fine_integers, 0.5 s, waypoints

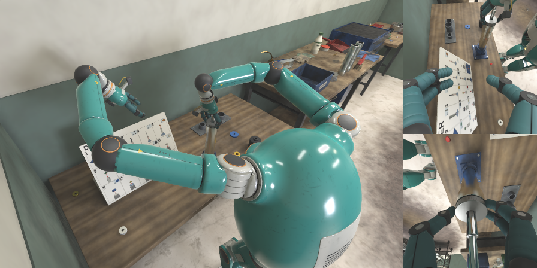R 423 63 300, 5 -29 -96, 98 18 0, 51, tips 0 -33 145, 12 35 146, -12 35 147. L 495 368 410, 5 -64 -77, -100 -8 1, 57, tips 0 37 136, 12 -37 137, -12 -37 137. Base. Camera -243 507 921, 65 -38 -66, -47 -88 5
42260,6347,30019,18555,22302,-2733,5064,0,-3279,14496,1151,3468,14632,-1152,3521,14669,49487,36813,40965,18957,-17505,6829,5719,0,3737,13573,1152,-3703,13686,-1151,-3680,13697,0,0,0

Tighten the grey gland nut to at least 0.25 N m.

42332,6359,30016,24238,16820,-3659,3501,0,-1931,14218,1152,2367,14484,-1151,2214,14473,49484,36807,40963,18957,-17505,6829,5713,0,3745,13569,1152,-3694,13695,-1151,-3671,13706,3,0,0
